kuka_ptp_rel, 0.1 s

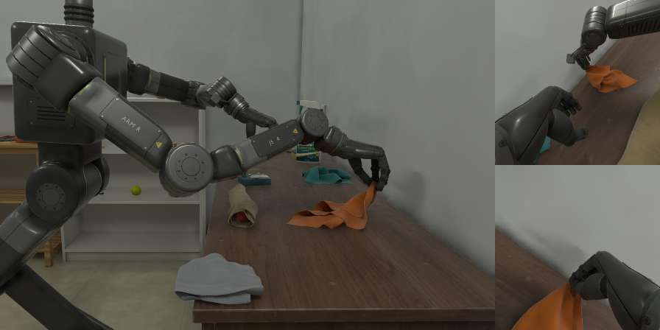R joints 51 1 -29 66 -3 -54 29, 716 -67 889, 39 3 -92, 92 4 39, 0, tips 15 43 124, 24 50 126, 4 49 125, -13 47 121, -28 49 109. L joints 74 51 -80 127 35 -64 61, 470 111 936, 22 -9 -97, -90 36 -24, 34, tips 15 -22 125, 21 -72 126, 4 -71 126, -13 -72 122, -27 -74 109. Torso joints 278. Base. Camera 374 -993 1108, 4 98 -18, 100 -3 1

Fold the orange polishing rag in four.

R: PTP_REL {A1 0.45, A2 -0.89, A3 -1.23, A4 0.11, A5 -3.28, A6 -2.97, A7 4.52}
R: GRIP(0.2)
L: PTP_REL {A1 -0.11, A2 -0.01, A3 -0.05, A4 -0.06, A5 -0.11, A6 0.08, A7 0.02}
L: GRIP(34.3)
